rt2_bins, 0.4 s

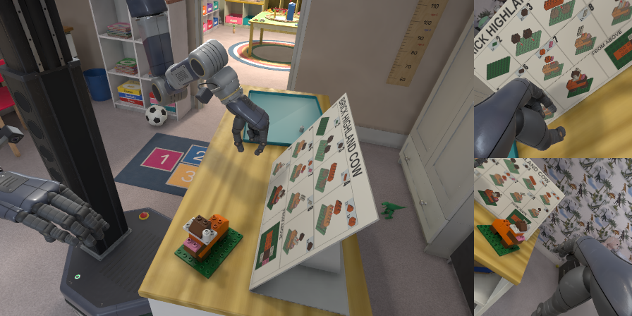R 346 -277 927, 43 8 -90, 85 30 44, 96, tips 15 -12 123, 21 106 124, 4 106 125, -13 107 122, -28 104 102. L 477 116 912, 1 0 -100, -97 -22 -1, 15, tips 15 -26 125, 15 -68 125, 7 -44 74, -10 -41 66, -22 -39 59. Base. Camera 700 -406 1311, -35 71 -61, 88 48 6

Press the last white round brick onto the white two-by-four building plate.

0 128 128 128 128 128 128 0 128 128 128 128 128 128 128 128 128 128 128 128 128 128 128 119 203 118 128 129 83 216 128 128 128 128 128 128 128 128 128 128 128 128 128 128 128 128 128 128
